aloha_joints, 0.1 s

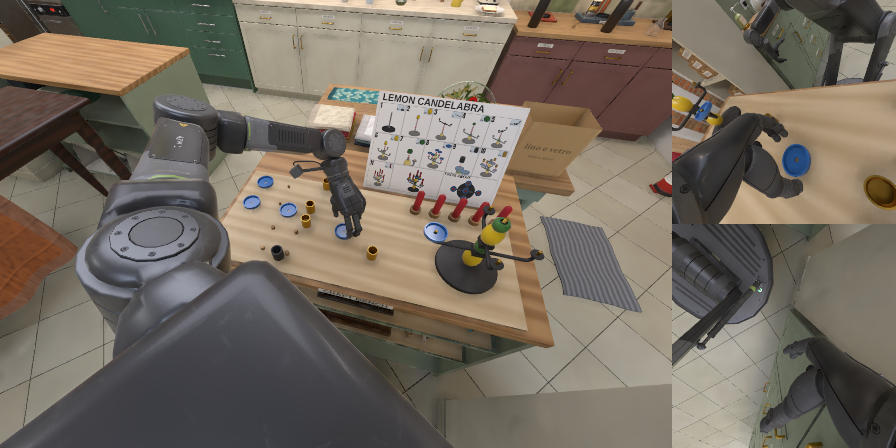R joints -32 12 1 117 1 -108 0, 38 -295 735, -86 -17 -48, 50 -9 -86, 96, tips 15 -12 123, 24 105 124, 6 106 125, -10 40 66, -21 39 60. L joints 71 67 -96 88 124 -67 -100, 367 334 883, 0 -1 -100, 26 96 -1, 69, tips 15 -5 125, 24 -89 126, 6 -89 126, -10 -40 66, -22 -39 60. Torso joints 371. Base. Head 44 53. Camera 44 53 1454, 43 42 -80, 69 -72 0
[1.237, 1.173, -1.673, 1.529, 2.160, -1.171, -1.741, 0.72, 0.015, -0.005, 0.125, 0.024, -0.089, 0.126, 0.006, -0.089, 0.126, -0.010, -0.040, 0.066, -0.022, -0.039, 0.060, -0.561, 0.204, 0.009, 2.045, 0.010, -1.885, -0.001, 1.00, 0.015, -0.012, 0.123, 0.024, 0.105, 0.124, 0.006, 0.106, 0.125, -0.010, 0.040, 0.066, -0.021, 0.039, 0.060, 0.371, 0.000, 0.000, 0.000, 0.767, 0.928]

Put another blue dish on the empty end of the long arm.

[1.235, 1.168, -1.674, 1.525, 2.159, -1.169, -1.742, 0.72, 0.015, -0.004, 0.125, 0.024, -0.089, 0.126, 0.006, -0.089, 0.126, -0.010, -0.040, 0.065, -0.021, -0.039, 0.059, -0.561, 0.204, 0.008, 2.046, 0.009, -1.885, 0.000, 1.00, 0.015, -0.012, 0.123, 0.023, 0.106, 0.124, 0.006, 0.106, 0.125, -0.010, 0.040, 0.066, -0.022, 0.039, 0.061, 0.371, 0.000, 0.000, 0.000, 0.766, 0.928]
